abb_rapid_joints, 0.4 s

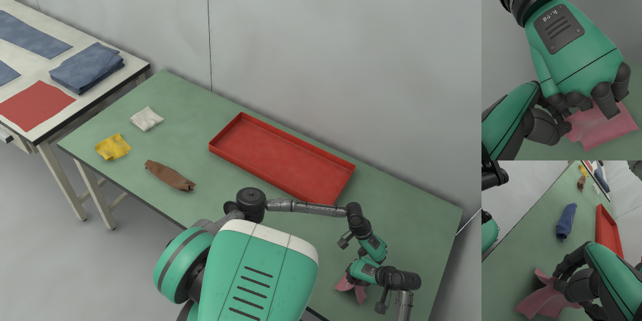R joints 21 32 -6 119 71 -98 -56, 415 -170 111, 15 0 -99, 1 100 1, 0, tips 15 40 124, 23 54 125, 6 52 125, -10 43 56, -22 42 51. L joints 82 3 -81 66 93 -59 -35, 496 -174 111, 2 -1 -100, 2 100 -1, 0, tips 16 -35 124, 24 -50 125, 6 -48 125, -10 -43 56, -22 -42 51. Torso joints 254. Base. Camera -221 -143 1274, 53 38 -76, 61 -79 3
T_ROB_R: MoveAbsJ [20.7,32.3,-6.1,119.2,71.2,-98.0,-56.5], vmax, fine, tool0;
T_ROB_R: g_MoveTo 0.0;
T_ROB_R: Set_thumb [14.6,39.7,124.0];
T_ROB_R: Set_index [23.0,53.6,125.2];
T_ROB_R: Set_middle [5.9,52.2,125.2];
T_ROB_R: Set_ring [-10.0,42.9,55.8];
T_ROB_R: Set_little [-21.8,41.5,50.8];
T_ROB_L: MoveAbsJ [82.1,3.2,-81.0,66.1,93.3,-58.7,-35.0], vmax, fine, tool0;
T_ROB_L: g_MoveTo 0.0;
T_ROB_L: Set_thumb [15.9,-35.0,124.1];
T_ROB_L: Set_index [24.0,-50.3,124.8];
T_ROB_L: Set_middle [6.3,-47.7,125.3];
T_ROB_L: Set_ring [-10.1,-43.4,55.8];
T_ROB_L: Set_little [-21.8,-41.9,51.2];
Set_torso [254.2];
Set_base [0.0,0.0,0.0];

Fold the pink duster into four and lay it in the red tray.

T_ROB_R: MoveAbsJ [24.8,35.2,-7.8,120.2,74.9,-98.2,-52.3], vmax, fine, tool0;
T_ROB_R: Set_thumb [20.6,77.5,102.7];
T_ROB_R: Set_index [19.6,35.1,115.8];
T_ROB_R: Set_middle [4.6,34.1,113.8];
T_ROB_R: Set_ring [-10.1,43.2,55.7];
T_ROB_R: Set_little [-21.4,41.5,50.7];
T_ROB_L: MoveAbsJ [84.2,3.9,-79.7,67.6,94.0,-60.8,-33.6], vmax, fine, tool0;
T_ROB_L: Set_thumb [20.2,-73.7,104.3];
T_ROB_L: Set_index [18.6,-33.6,116.4];
T_ROB_L: Set_middle [3.5,-29.0,113.3];
T_ROB_L: Set_ring [-10.4,-42.9,56.0];
T_ROB_L: Set_little [-21.3,-41.7,51.4];
